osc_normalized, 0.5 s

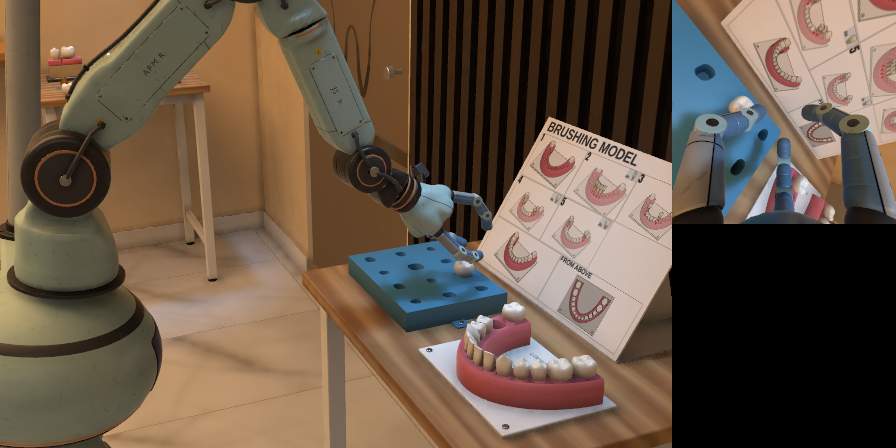R 602 -61 114, 79 -3 -61, 27 -88 40, 47, tips 0 -31 147, 27 16 146, -27 15 147. Base. Camera -80 -1207 658, 33 87 -36, 93 -36 -2

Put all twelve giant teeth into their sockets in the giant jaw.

[0.028, 0.181, -0.073, -0.008, 0.004, 0.028, 0.35, 0.000, 0.000, 0.000, 0.000, 0.000, 0.000, 0.000, 0.000, 0.000, 0.000, 0.000, 0.000]
